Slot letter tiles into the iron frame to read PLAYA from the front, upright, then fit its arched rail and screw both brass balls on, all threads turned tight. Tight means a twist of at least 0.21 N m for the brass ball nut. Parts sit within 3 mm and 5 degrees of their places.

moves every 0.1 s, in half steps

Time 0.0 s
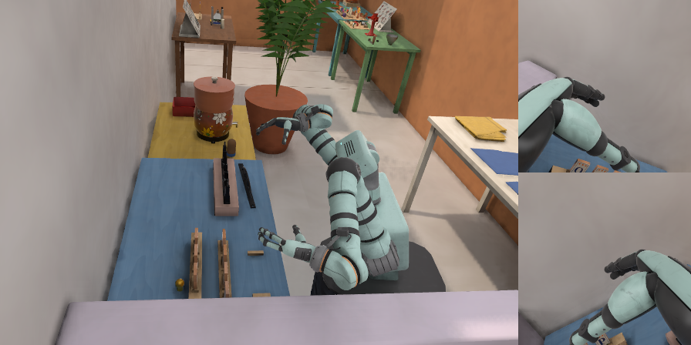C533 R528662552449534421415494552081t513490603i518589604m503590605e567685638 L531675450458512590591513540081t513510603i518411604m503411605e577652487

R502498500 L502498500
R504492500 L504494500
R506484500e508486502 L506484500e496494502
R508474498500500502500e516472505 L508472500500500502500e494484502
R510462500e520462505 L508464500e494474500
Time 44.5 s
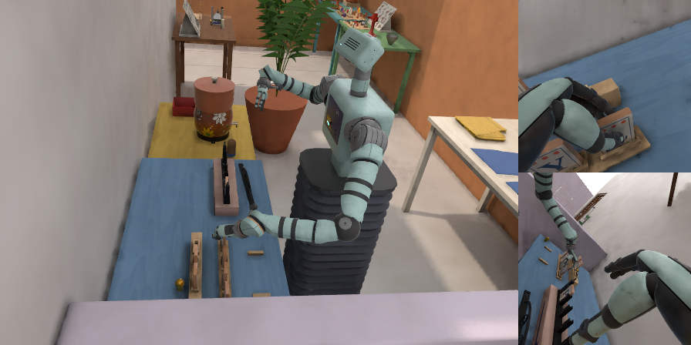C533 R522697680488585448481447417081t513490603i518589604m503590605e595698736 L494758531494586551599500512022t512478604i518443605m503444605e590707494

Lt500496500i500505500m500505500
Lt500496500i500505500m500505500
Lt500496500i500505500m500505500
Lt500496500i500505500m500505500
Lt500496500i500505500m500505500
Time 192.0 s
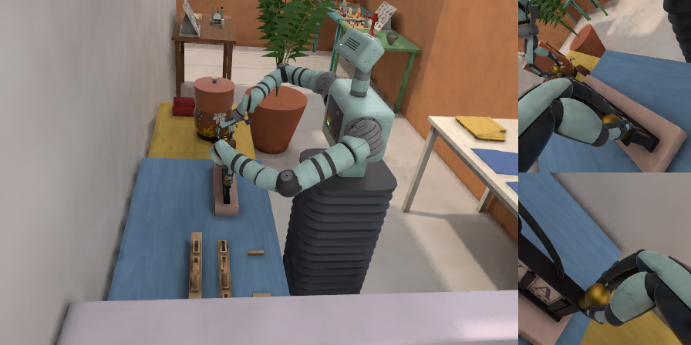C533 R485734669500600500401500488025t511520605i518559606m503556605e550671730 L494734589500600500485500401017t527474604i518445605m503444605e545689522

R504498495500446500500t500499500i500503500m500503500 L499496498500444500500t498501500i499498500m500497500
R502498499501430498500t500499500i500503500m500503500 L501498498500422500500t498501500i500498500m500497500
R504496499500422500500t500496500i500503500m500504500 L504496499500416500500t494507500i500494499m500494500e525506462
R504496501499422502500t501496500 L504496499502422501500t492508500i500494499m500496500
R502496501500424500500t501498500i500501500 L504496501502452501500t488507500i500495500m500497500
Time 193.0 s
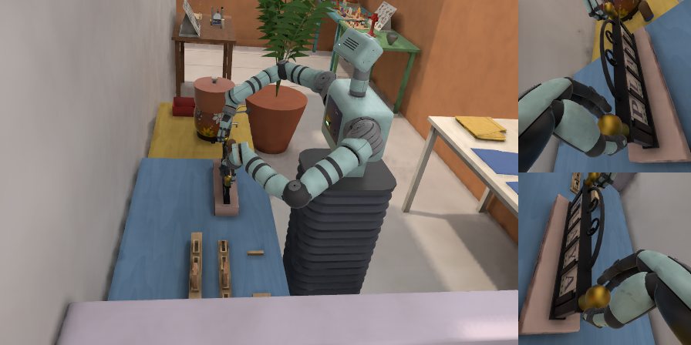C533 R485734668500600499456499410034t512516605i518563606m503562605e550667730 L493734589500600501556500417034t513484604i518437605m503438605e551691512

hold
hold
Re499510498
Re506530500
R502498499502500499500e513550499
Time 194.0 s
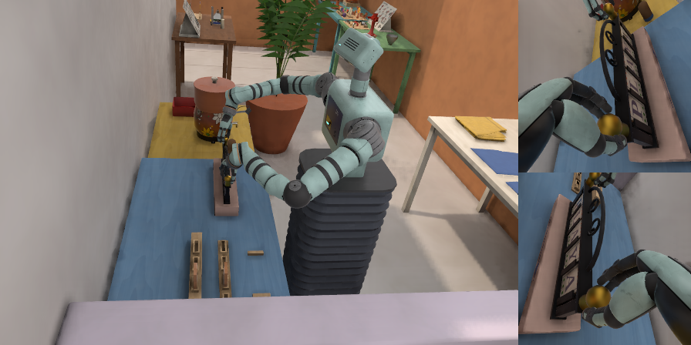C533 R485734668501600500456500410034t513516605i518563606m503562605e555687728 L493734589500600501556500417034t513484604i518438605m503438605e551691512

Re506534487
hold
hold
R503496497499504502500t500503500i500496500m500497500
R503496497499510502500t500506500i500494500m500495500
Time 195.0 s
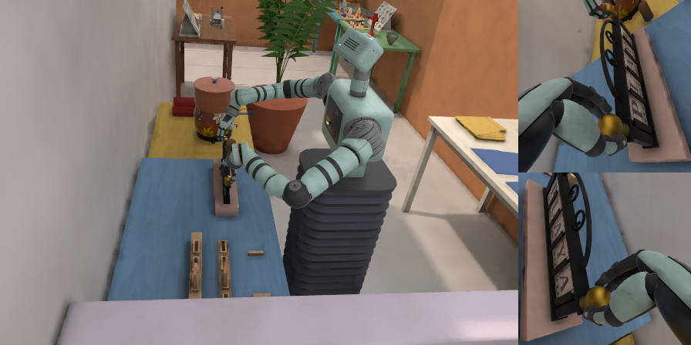C533 R485734668500600500432500427026t512518605i518557606m503557606e559690729 L493734589500600501556500417034t513484604i518438605m503438605e551691512

R503498497500548500500t503526492i499483494m501493497
R502496499500550500500t504533487i499478492m500489496
R501496498500550500500e501520490
R501496496500550500500i498478491m500488495
R501496496500550500500t506532487i497480492
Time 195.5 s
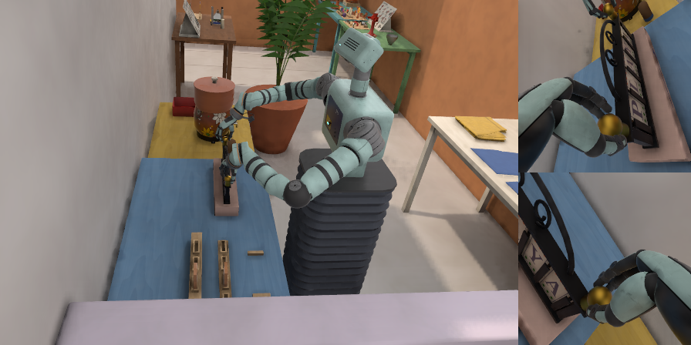C533 R485734668501600500406501466021t510521604i519554605m503556605e560694728 L493734589500600501556500417034t513484604i518438605m503438605e551691512

R501496496502548501500
R501496498502546501500
R501496498499528502500
hold
R502496499500502500500
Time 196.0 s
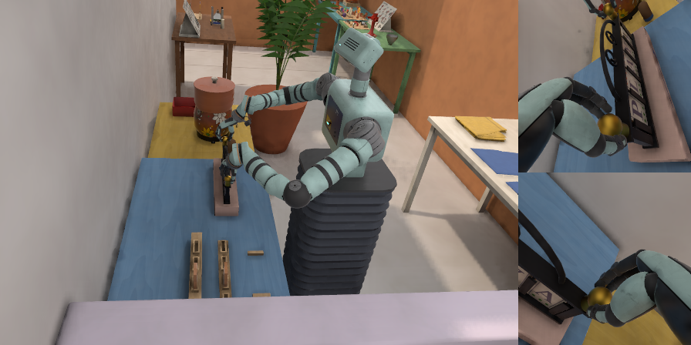C533 R485734668500600500400500497022t510521604i518554605m503556605e558697724 L493734589500600501556500417034t513484604i518438605m503438605e551691512

hold
Rt508532486
Rt507525492i499484495m501491497 Lt499498500i500502500m500502500
R502496499500496500500t502509498i500495498m500497499 Lt499496500i500504500m500505500
R502496499500490500500t500499500i500501500m500501500 L502498499
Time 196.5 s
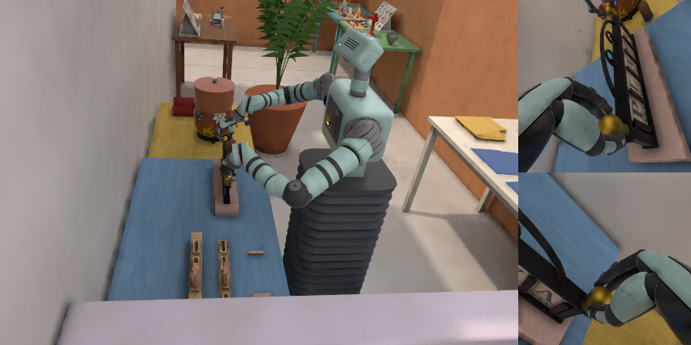C533 R485734668500600500400500494023t510520605i519555606m503557605e558697724 L493734589500600500556500417029t513482604i518440605m503441605e551691512

R502496499500480500500t500499500m500501500 Lt500496500i500504500m500505500
R502498499500466500500t500498500i499501500m500502500 Lt500502500i500503500m500505500
R504498501500446500500t500498500i500502500m500502500 Li500503500m500505500
R503498503500430500500t500495500i500507500m500505500 Li500504501m500499500
R501496502500424500500t501496500i500508500e499476512 L502498499498504499500t500499500i500499500m500501499
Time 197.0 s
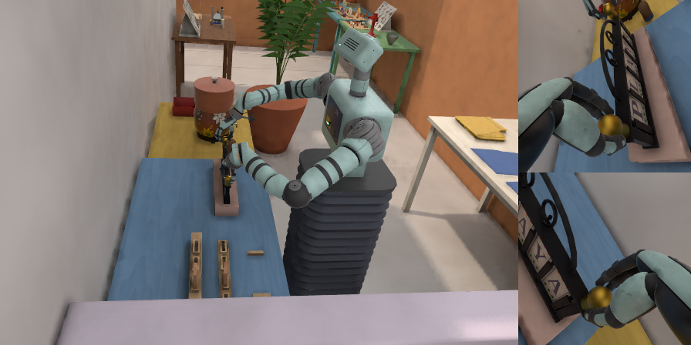C533 R485734668500600501414501449032t510516605i518560606m503561606e559692729 L493734589500600500556500417027t512484604i518444606m503443606e551691512

R502496501500422500500t502498500i500505500m501502500 L502498499498508499500t501487498i500506498m500505498
R502496499498422499500t502501500i500501500 L503496497500518500500t502477494i499512495m501509497
R502496499498428499500 L503496497502528501500t502481495i499510497m501507498
R502494499498456499500 L502496499502536501500t501480494i499512496m501508497
R502494499500484500500 L502496499500544500500
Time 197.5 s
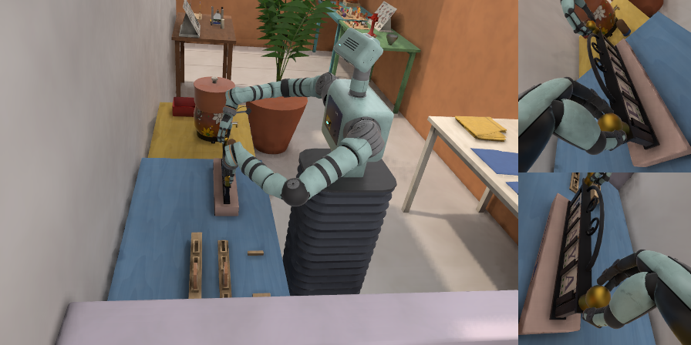C533 R485734668500600500456500410034t512516605i518563606m504562606e556689728 L493734589500600500533500406022t516480604i517445605m503445605e550690513

L502496499500546500500t498480494m500508497
L501496498500544500500t497478493i500514495m500509497
L501496498500544500500t495475491i500516494m501510496
L499496498500544500500t494473489i500517493m501511495
L498496499500544500500
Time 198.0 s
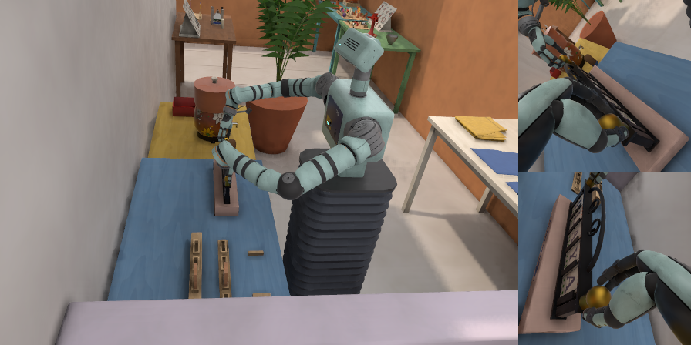C533 R485734668500600500456500410034t512516605i518563606m504562606e555689727 L494734589500600500491500400019t520478604i518446604m503446605e546689520

L496496499499540502500t492474490
L496496499499524502500t490474490i499515495
hold
Lt487475490
hold
Lt486475489i498516494
hold
R499500502
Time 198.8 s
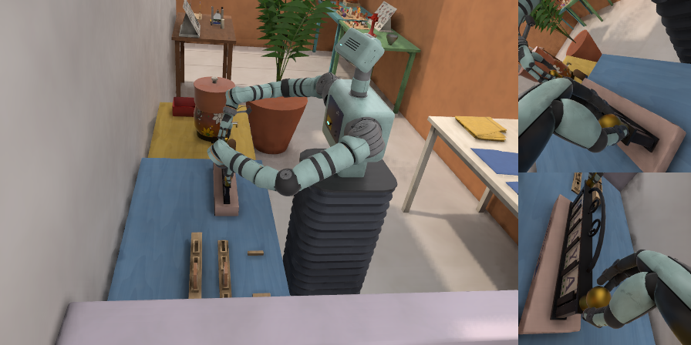C533 R485734668500600500456500410034t512516605i518563606m504562606e555689727 L494734589500600500477500403018t521477604i517446604m502446604e543688524

R498500501 Lt485474489
hold
hold
Lt484474488i500516494m502511495
hold
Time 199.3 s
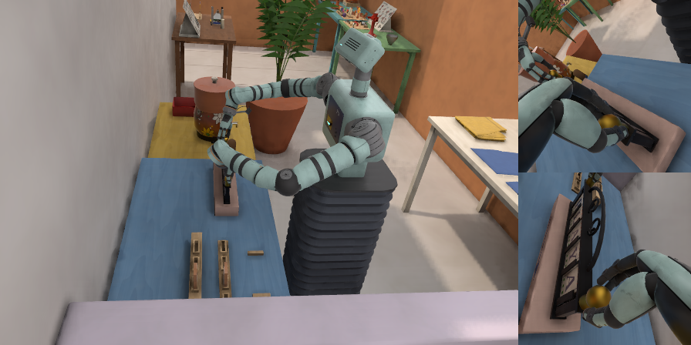C533 R485734668500600500456500410034t512516605i518563606m504562606e555689727 L494734589500600500477500403019t520477604i518446604m503446605e543688524

L500498500500500500500
hold
Li499513495
hold
hold
hold
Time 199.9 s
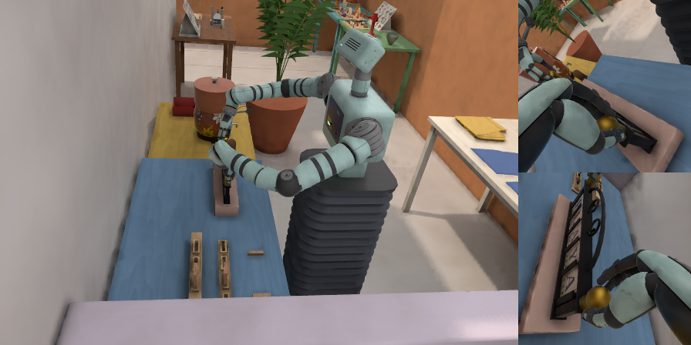C533 R485734668500600500456500410034t512516605i518563606m504562606e555689727 L495734588500600501477501403018t516477604i519449604m504444605e544689523

R499500502500504500500t500506500i500493500m500494500 L491496502500496500500t495487496i499505498m500507498
R499500502500510500500 L489496503498492499500t499500500i499500500m500501500
R500498500500518500500i500493500m500494500 L489496503498480501500t500501500i500499500m500499500
R498498499500524500500t501500500i499495500m500494500 L491496502499464502500t498501500i500499500m500498500
R500498500500534500500t501512497i499491497m500496498 L498498499500442500500t498500500i500500499m500497500
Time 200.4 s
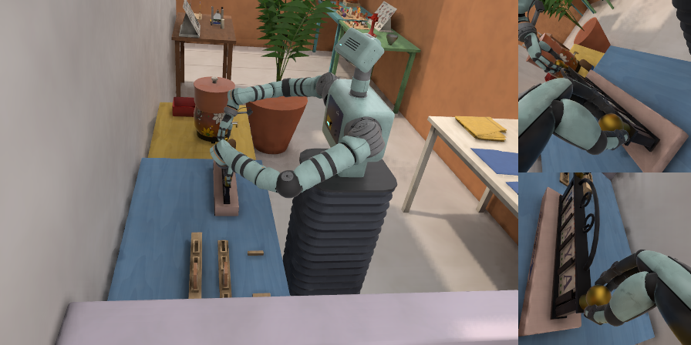C533 R485734668500600500445500417025t512519605i518557606m504556606e556688728 L493734589500600500492500400025t518482604i519445605m504443605e545689521

R502498499500542500500t502524492i499484494m500493497 L503498497500424500500t498500500i500500499m500497500
R505496497500546500500t504534486i499479491m500492496 L505496497499416502500t497502500i499495500m500496500
R503496497499548502500 L506496500501420502500t496502500i499494501
R501496496499548502500t508530489i498480493 L504496501504452501500t497502500i499493501m500497500
R501494496500550500500t510532487i497479492m501490496 L502496499502484501500t498501500i499496501
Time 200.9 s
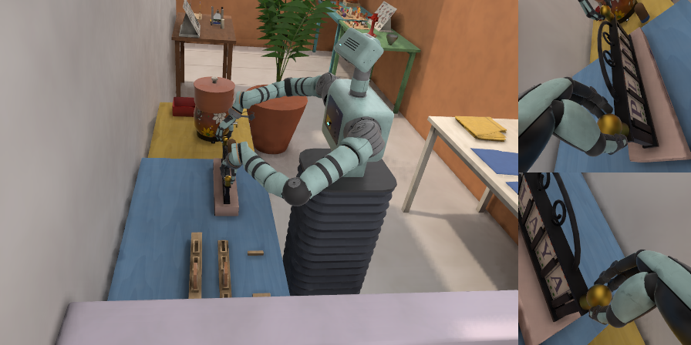C533 R485735668500600500414500448021t507522604i519555605m503555605e559688730 L493734589500600500556500417033t513484604i518439605m504438605e550689511

R501496496500550500500 L501498498i499499500
R501496496500550500500t512532487
R501496496500550500500
R502496494500546500500
R502494494502530501500t515532486
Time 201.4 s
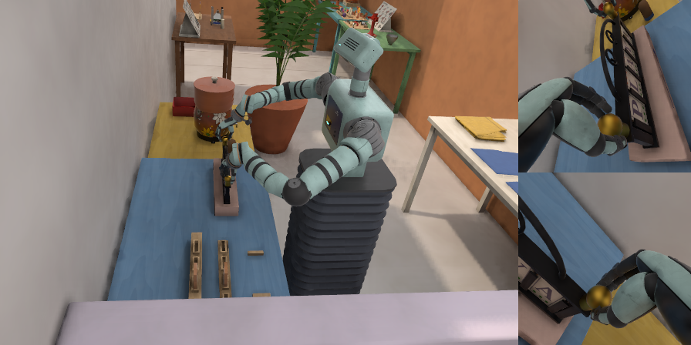C533 R484735668500600499400500492021t504522604i516555605m504555605e557693726 L493734589500600500556500417035t513485604i517437605m504437605e550689511

hold
Rt518532486
Lt500499500
Rt519533486
hold
L504498495
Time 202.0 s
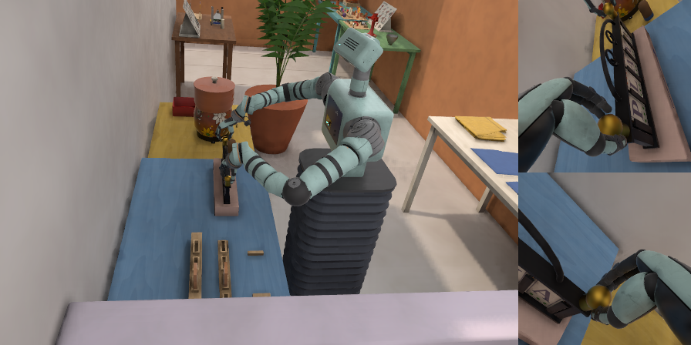C533 R484735668500600500400500496021t504522604i516555605m504555605e557694726 L493734589500600500556500417034t513484604i517437605m504437605e551689511

Rt520533486
hold
Rt521533485m499491497
hold
hold
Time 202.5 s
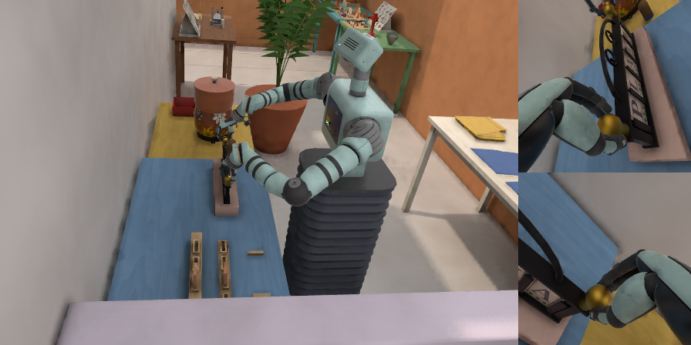C533 R484735669500600500400500496021t506521604i516555605m503553605e557694726 L493734589500600500556500417034t513484604i517437605m504437605e551689511

R503496497500500500500m500494497
hold
R502496492
Rt517533485i502478491m501498499
L502498494
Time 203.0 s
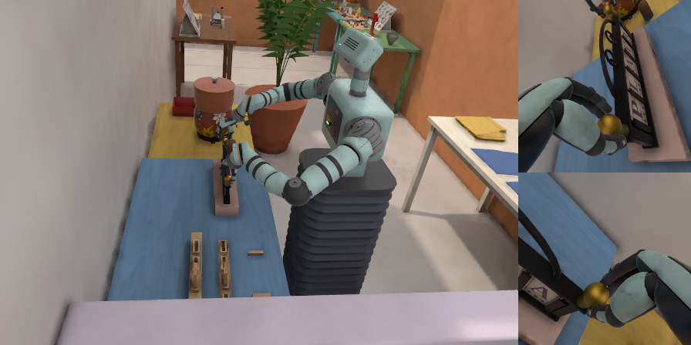C533 R484735670499600501400499496019t510522604i516556605m502551603e557693726 L493734589500600500556500417034t513484604i517437605m504437605e551689511

Rt511524492i501484495m500499500 Lt500497500i500503500m500503500
R502496484499496498500t503507498i497494498 Lt500495500i500504500m500505500
R501496482499490498500t498499500i497500500m499501500 Li500504500
R502496484498478499500t500499500i498501500m500502500 Lt500501500i500504500m500505500
R505496491498464499500t502499500i499502500m500502500 Li500504500m500505500
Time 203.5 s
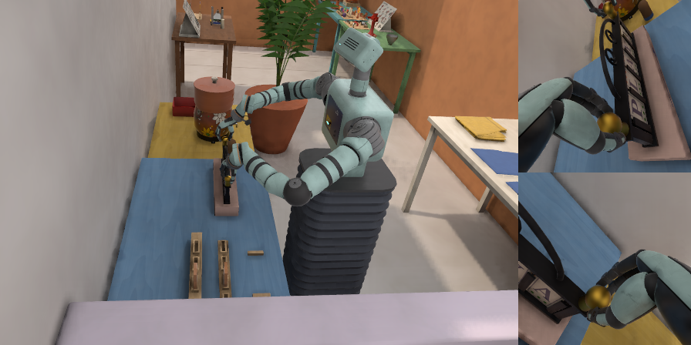C533 R484734668500600500401500488025t508518604i516557606m502554604e557693727 L493734589500600500556500417027t513481605i517441605m504442605e551689511

R505498497501444498500t502500500i499503500m500501500 Lt500499500i501500500m500501500
R504498501500428500500t502497500i499506500m500505500 Lt501485497i500508498m500504498
R503496503500424500500t503497500i501505500m501507500 L504498499500504500500t502474492i499515495m500508496
R502496501500422500500t503498500m502508501e489484501 L502498499500510500500t503469488i499520493m500511496
R502496501498422499500t502500500i502501500m501504501 L502496499500520500500i499519493
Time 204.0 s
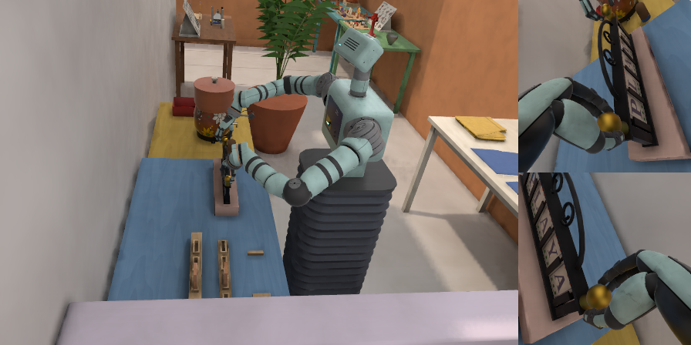C533 R485735668500600501429501430035t512515604i516563606m503561605e557686730 L493734589500600500553500415023t513478604i518443605m503443605e551689511

R502494501498430499500t501501500 L502496499500530500500t502474490i499517494
R502496499498458499500 L502496499500538500500t501479493i499514496m501508497
R502496499 L502496499500542500500t499476491i500516495m501508497
R502496499500498500500 L502496499500544500500t498473490i500519494m501508497
L502496499500546500500t497471488i500520493m501509497
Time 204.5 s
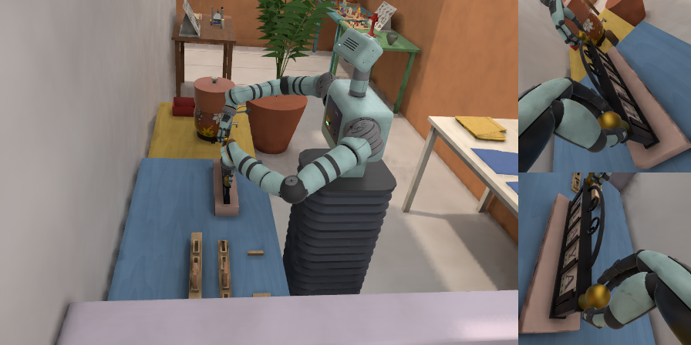C533 R485734668500600500456500410035t512516604i517563606m503563605e555686728 L493734588500600500520500402021t518477604i518443605m503444605e548688515

L502496499500546500500t495471488
L499496498500544500500m501510496
L497498497500542500500t494472488
L494496498500538500500
L494496498498522499500t491474488m501511495
